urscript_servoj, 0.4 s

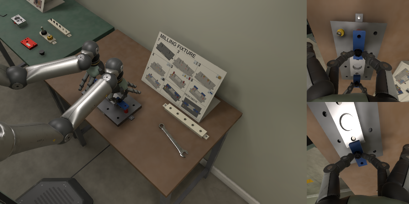R joints 33 -8 -6 65 -21 -100 44, 632 -95 94, -1 0 -100, 97 -24 -1, 17, tips 0 -19 145, 23 102 129, 0 16 146, -23 102 129. L joints 38 -11 -24 57 52 -98 152, 630 64 93, 0 -1 -100, 100 -3 0, 16, tips 0 19 145, 23 -102 129, 0 -16 147, -23 -102 129. Torso joints 936. Base. Camera 182 -778 1158, 42 42 -81, 70 -71 0
servoj([0.5800, -0.1483, -0.1086, 1.1407, -0.3584, -1.7462, 0.7665]) # right
rq_move(220) # right
set_thumb([0.000, -0.019, 0.145]) # right
set_index([0.023, 0.102, 0.129]) # right
set_middle([0.000, 0.016, 0.146]) # right
set_ring([-0.023, 0.102, 0.129]) # right
servoj([0.6592, -0.1986, -0.4114, 0.9922, 0.9012, -1.7145, 2.6610]) # left
rq_move(222) # left
set_thumb([0.000, 0.019, 0.145]) # left
set_index([0.023, -0.102, 0.129]) # left
set_middle([0.000, -0.016, 0.147]) # left
set_ring([-0.023, -0.102, 0.129]) # left
set_torso([0.936])
set_base([0.000, 0.000, 0.0000])

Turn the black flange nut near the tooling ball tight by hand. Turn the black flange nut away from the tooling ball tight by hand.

servoj([0.5697, -0.1436, -0.1455, 1.1570, -0.2007, -1.7453, 0.9584]) # right
rq_move(255) # right
set_thumb([0.000, -0.013, 0.144]) # right
set_index([0.023, 0.093, 0.137]) # right
set_middle([0.000, 0.008, 0.143]) # right
set_ring([-0.023, 0.093, 0.137]) # right
servoj([0.6381, -0.1826, -0.4028, 1.0331, 0.7603, -1.7242, 2.4665]) # left
rq_move(255) # left
set_thumb([0.000, 0.012, 0.143]) # left
set_index([0.023, -0.093, 0.137]) # left
set_middle([0.000, -0.007, 0.144]) # left
set_ring([-0.023, -0.093, 0.138]) # left
set_base([0.000, 0.000, -0.0004])
